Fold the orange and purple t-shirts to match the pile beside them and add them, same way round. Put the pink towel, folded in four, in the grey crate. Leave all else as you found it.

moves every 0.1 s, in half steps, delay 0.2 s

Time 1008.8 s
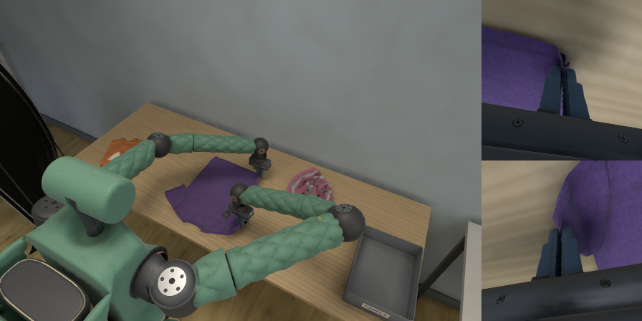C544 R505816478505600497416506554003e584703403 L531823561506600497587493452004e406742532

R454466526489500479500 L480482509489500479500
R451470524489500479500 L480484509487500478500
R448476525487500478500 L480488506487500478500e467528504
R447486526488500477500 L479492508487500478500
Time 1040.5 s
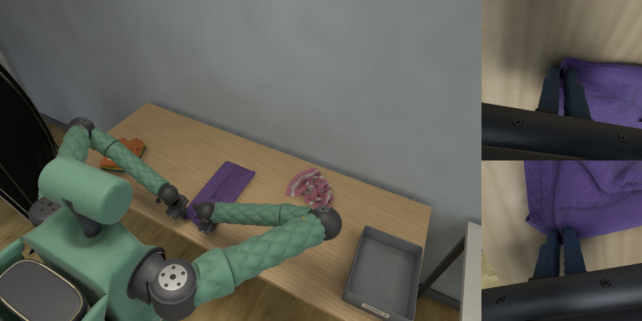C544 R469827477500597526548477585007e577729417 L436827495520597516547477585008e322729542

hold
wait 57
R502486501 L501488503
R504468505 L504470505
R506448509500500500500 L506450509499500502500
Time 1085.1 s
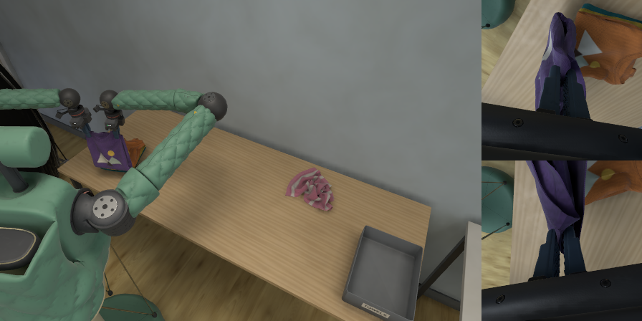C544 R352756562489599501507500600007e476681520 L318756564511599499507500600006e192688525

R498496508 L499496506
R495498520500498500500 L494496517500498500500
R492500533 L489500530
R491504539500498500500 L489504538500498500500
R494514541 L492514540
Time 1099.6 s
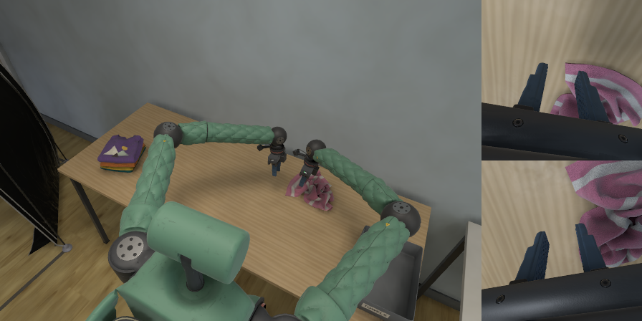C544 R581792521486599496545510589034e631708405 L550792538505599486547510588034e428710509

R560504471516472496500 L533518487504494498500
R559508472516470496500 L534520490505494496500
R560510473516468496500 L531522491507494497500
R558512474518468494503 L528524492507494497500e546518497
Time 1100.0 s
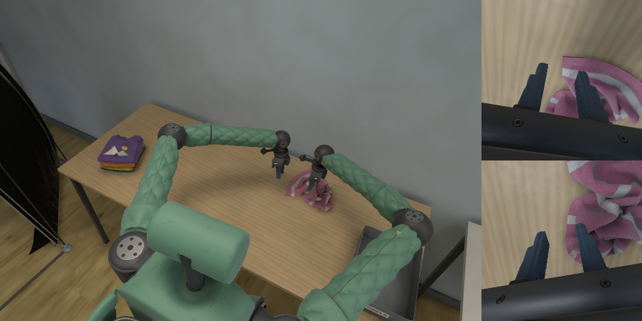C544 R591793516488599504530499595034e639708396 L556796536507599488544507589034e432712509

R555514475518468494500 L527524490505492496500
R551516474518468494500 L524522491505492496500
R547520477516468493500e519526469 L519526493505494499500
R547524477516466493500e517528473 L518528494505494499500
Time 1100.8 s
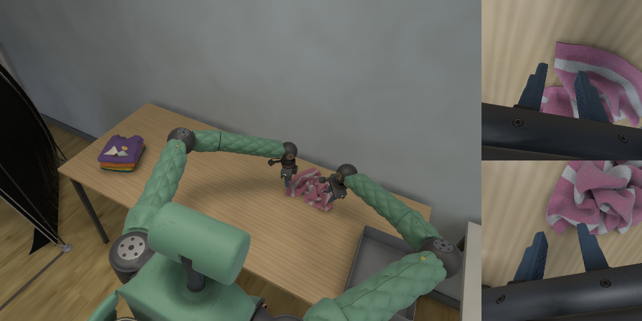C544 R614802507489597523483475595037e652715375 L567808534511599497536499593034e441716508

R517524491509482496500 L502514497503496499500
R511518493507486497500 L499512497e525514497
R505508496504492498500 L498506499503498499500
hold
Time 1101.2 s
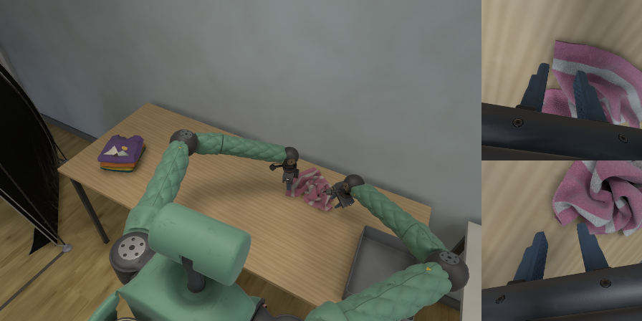C544 R620809504487595529466468588037e655720369 L569812533512599500532496595031e442719508

hold
hold
R496498500503500502500
R496500500510500503497 L498498499
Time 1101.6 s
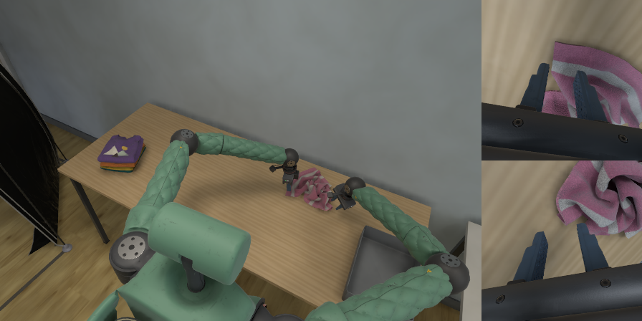C544 R621811503487594530462467586037e656721367 L569814533512599502531495595031e443718508

R494504499515500507500 L498500499
R494506499520500510500 L499504497502500501500
R491510499522500511500 L499508497503500502500
R489514503524500510494 L499512497
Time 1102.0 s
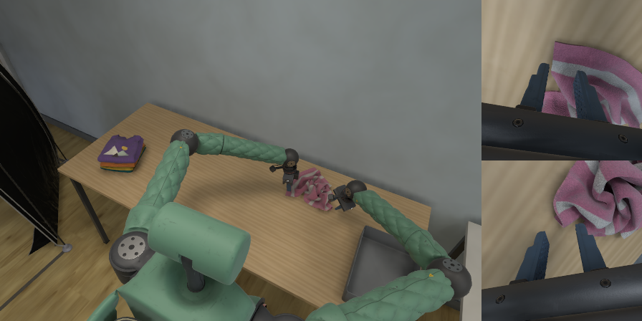C544 R620812504484591537463459584034e657723365 L569814533512599502531495595031e443718508

R489518503526500511500 L498516499502500504500
R489522503526500511500 L496520500502500504500
R488522504526500511500 L498522499502500504500
R488524504526500511495 L498524499502500504500
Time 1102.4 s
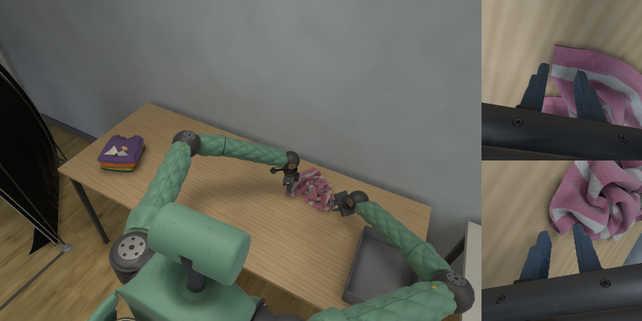C544 R619815504477582552467443575028e659730358 L569817533510599503531494595031e445719508

R489522507523500509500 L499522497502500504500
R492522509521502508500 L499524497502500504500
R492518509515502507500 L499520497502500504500
R494514506511500504500 L498516499e532514494
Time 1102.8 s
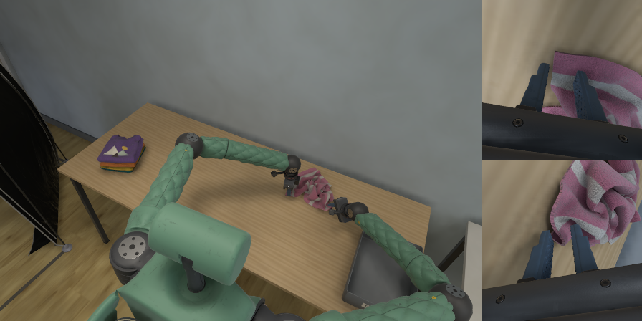C544 R617821506471570566472428564023e659739352 L570823532507600505531493595031e448722507

R495504504 L498506499502500501500e526514495
Re493514515 Le519514493
hold
hold
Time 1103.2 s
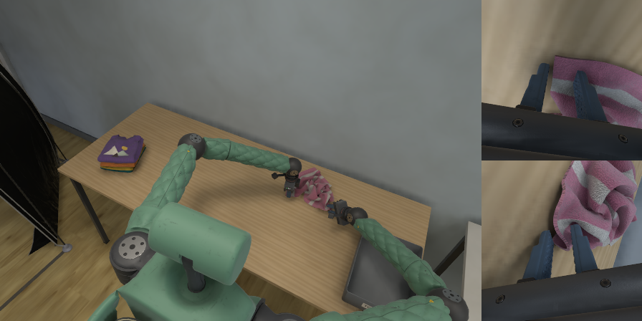C544 R617824507469564570474423559023e658744351 L570826532505600506532492595031e451722507

hold
R494498499
R491498499
R488496504
R488494509
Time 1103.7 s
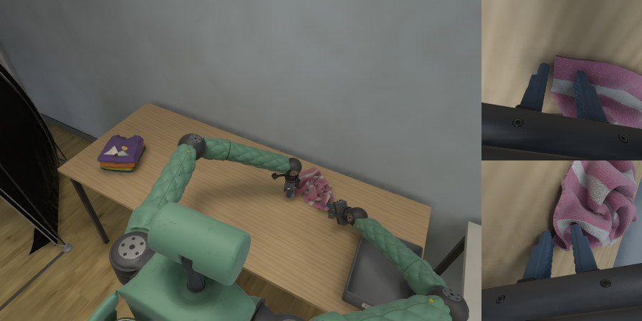C544 R617824507469564570474423559023e659744352 L570826532505600506532492595031e451723507

R488496512
R490496513500500500491
R491498511
R493498508500500500490
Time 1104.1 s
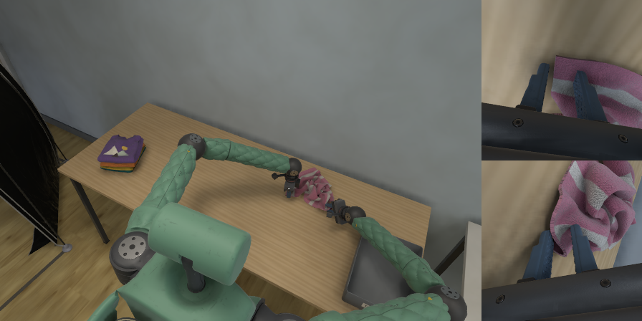C544 R615824509469564570474424559023e658744354 L570826532505600506532492595031e451723507

R493500503500500500492
R495500501500500500494
R495500501
R495498501501500498495
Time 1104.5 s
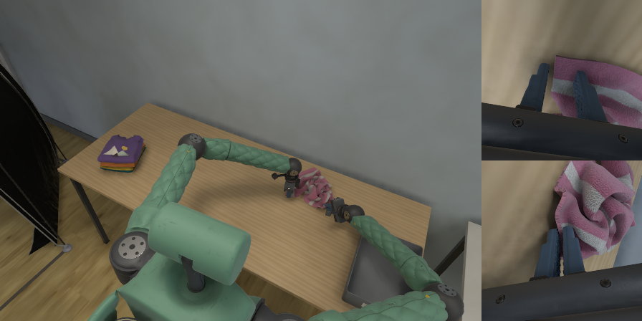C544 R614825511469564570475423559005e657745355 L570826532505600506532492595031e451723507

hold
hold
hold
hold
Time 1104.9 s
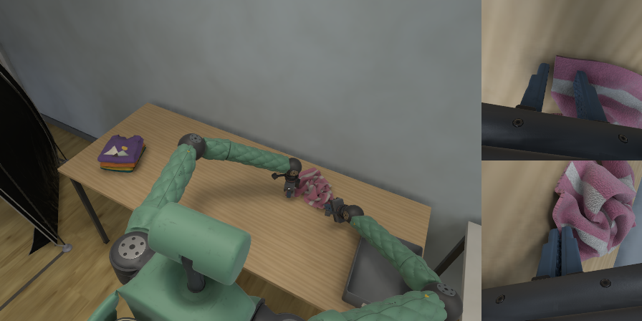C544 R614825511469564570474423559003e657745356 L570826532505600506532492595031e451723507

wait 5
R497494498 L497498501
L497500501
R497496498 L498502499
L498504499
L498504499
L497502498
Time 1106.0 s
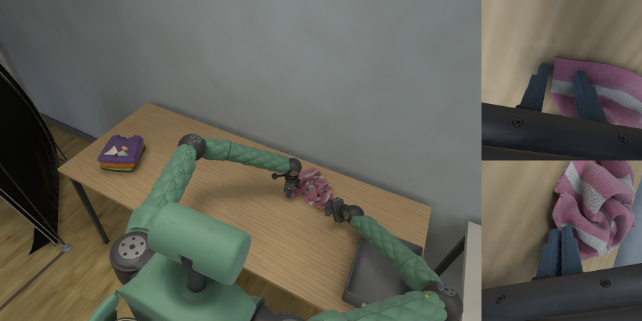C544 R614825511469564570474423559003e657745356 L570827532505600506532492595031e451723507

L497502498
hold
L497500501500500500495
L499502502503500499500
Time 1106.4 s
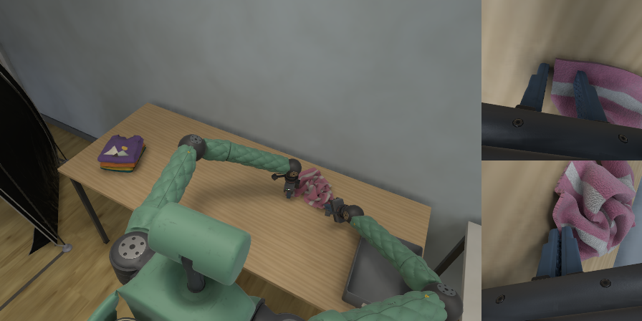C544 R614825511469564570474423559003e657745356 L570828532505600506532492595031e451724507

L500502504503500499490
L500502504504500498500
L500502504504500498493
L500502504505500499500
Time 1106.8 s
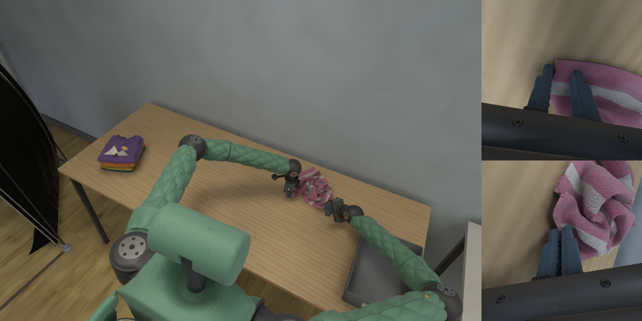C544 R614825511469564570474423559003e657745356 L570828533506600508532491594022e451724507

L500500504507500497494
L500502504509500496500
L498502503509498496497
L498502503512498496500
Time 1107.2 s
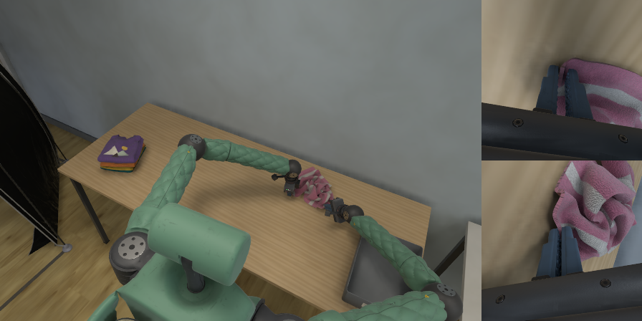C544 R614825511469564570474423559003e657745356 L571828534507599512532486594010e451723507

L498500503512500496500
L498502503509500496500
L498502503
hold
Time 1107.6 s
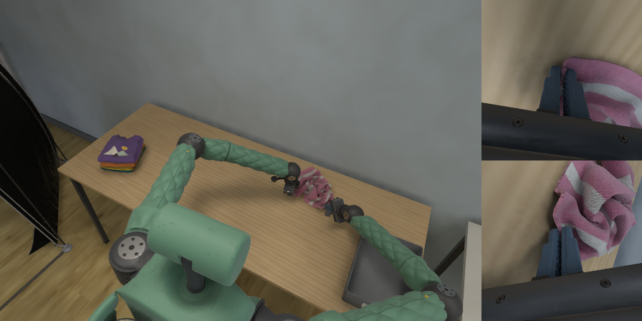C544 R614825511469564570474423559003e657745356 L571828535510597520531478593006e450722507

hold
L498500503
hold
L499500502501500498495
hold
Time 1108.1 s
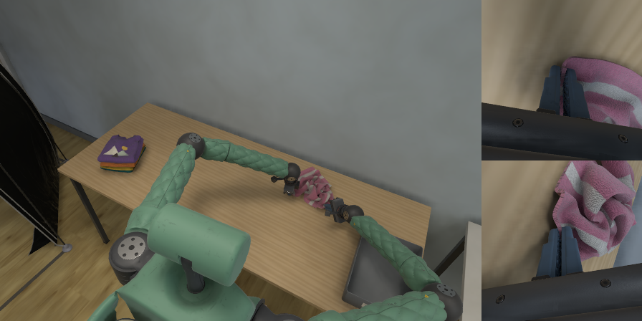C544 R614825511469564570474423559003e657745356 L571828535510597521530477593006e450722507

hold
hold
hold
hold
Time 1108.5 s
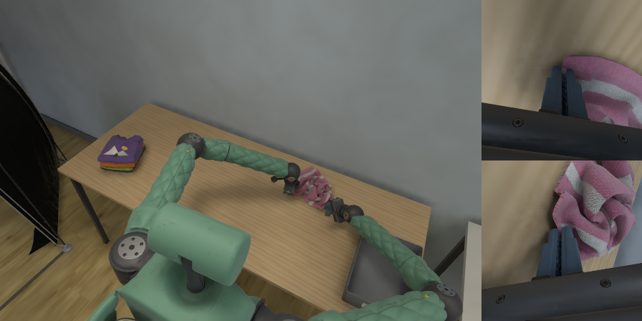C544 R614825511469564570474423559003e657745356 L571828535510597521530477592003e450722507

R496482495497502501500 L496484500500502500500
R495466492493506500500 L491468499497502501500
R495450492487508502500 L487448499497502501500
R494438491483512501500e501456522 L482434499495504501500e492478502
R493430489477516503500e501448522 L477424500495506501500e485474502
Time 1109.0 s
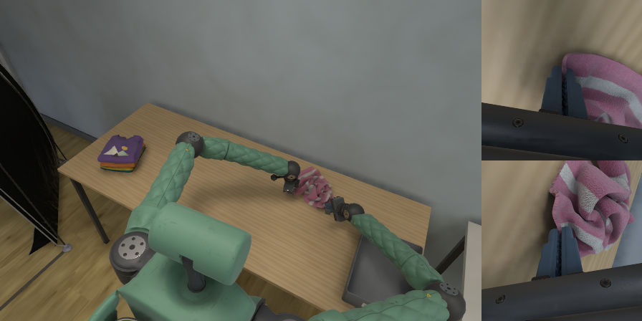C544 R614821511471566569476425562003e658742356 L570824535510597520531478592003e449720507

R490426489475518503500e498444527 L470420503493506500500e474474501
R491430492472520504500e493452535 L463426508494506499500e466482503
R491432495470522503500 L461428511494506499500e466480503
R491432495471526501500 L456430511496506500500
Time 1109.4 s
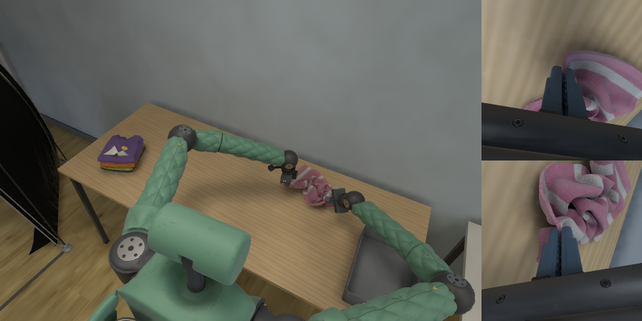C544 R613807509476576561486435575003e659730357 L565809536511598516535482592003e441712508

R490432494471526501500 L456430511495506501500
R490430494473526502500 L454428510495508501500
R490430494474524501500 L452428510495506501500e468480499
R486430492477524500500 L451428512497506501500e471478499
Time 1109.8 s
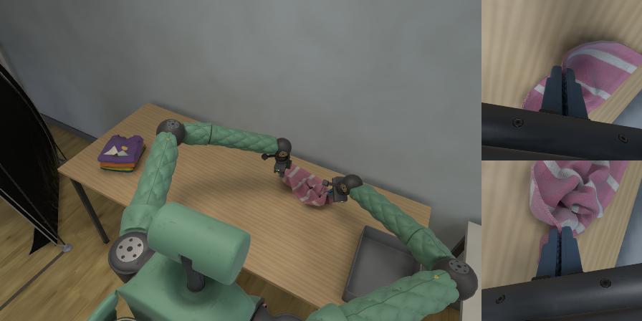C544 R612794508485587547502452588003e658719362 L557795538511599512539485591003e431706509

R484430492478524501500 L452430510496506502500e472478497
R485432491480522502500 L447432510496506502500
R482432491480522502500 L448432508498506503500
R482434491481522500500e476460544 L446432512498506503500
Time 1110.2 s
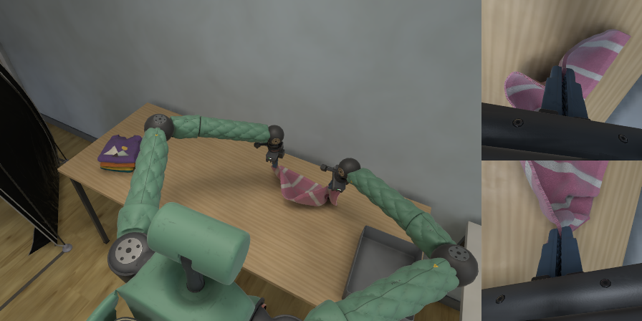C544 R609780506491593535518467593003e656709367 L547780541511599508543488589003e420699508

R479432492482522499500e474456543 L447432510496504502500
R479430492484520500500 L447430510497504501500
R482434491485518498500 L448432508e474482493
R482432491487518499500 L451430508499502502500e476480493
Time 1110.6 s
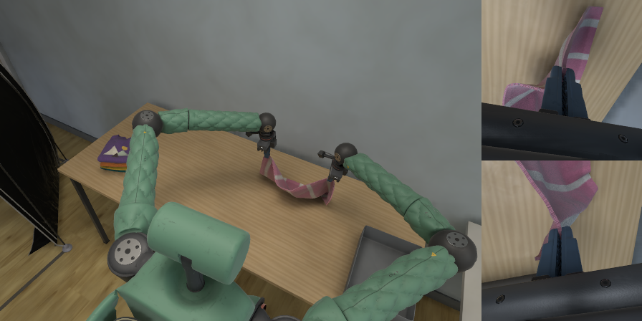C544 R605766505495597523533480592003e652698373 L536766543509599506546490588003e410694507

R482430491487516499500 L453428509e481480493
R486438492489512498500 L461438507
R487446494491508499500 L467448504
R491458495496506500500 L476458502
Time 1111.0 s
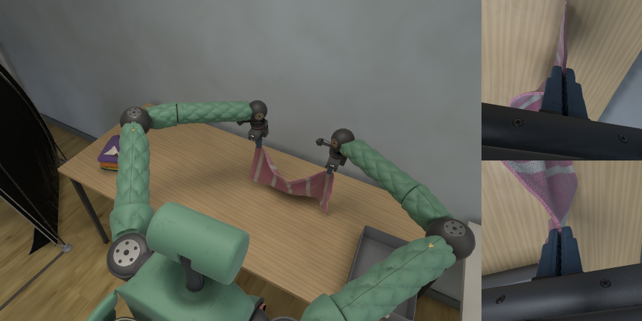C544 R602753504498599514544488589003e649690376 L526753546509599505547491588003e400688504

R493468496497506501500 L483466501
R498480496 L491480499
hold
hold
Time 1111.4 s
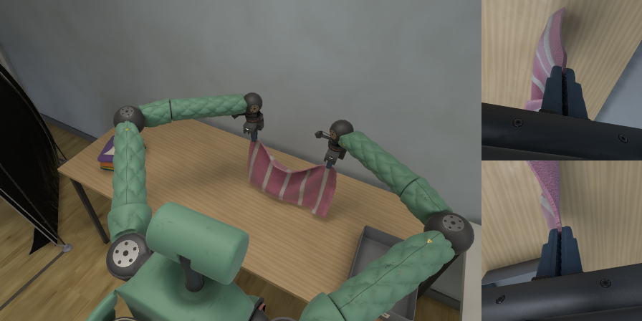C544 R600745503499599511548491587003e647685378 L521745547509599505548491588003e395686502

hold
R500498496
L500496496
R501498494 L504496493
